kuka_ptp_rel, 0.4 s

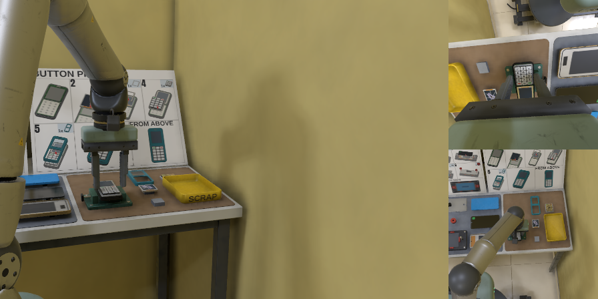R joints -45 12 13 111 -3 58 -30, 283 365 54, 0 0 -100, -100 1 0, 45. Torso joints 326. Camera 95 -636 369, 40 89 -23, 91 -40 5

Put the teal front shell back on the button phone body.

PTP_REL {A1 -3.49, A2 8.27, A3 -2.75, A4 -14.29, A5 -0.69, A6 5.98, A7 0.41}
GRIP(55.9)
